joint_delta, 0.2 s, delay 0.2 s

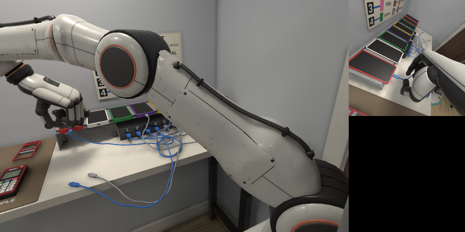R joints -45 46 43 -81 139 82, 606 379 102, 15 10 -98, -4 -99 -11, 4, tips 25 49 155, 25 85 156, 9 62 101, -14 57 93, -31 56 84. Torso joints 310. Base. Camera -71 268 343, 87 -34 -36, -39 -92 -7

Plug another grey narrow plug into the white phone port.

R464340738588334613499t500499500i500499500m500500504r500501501l500500500 B500500500
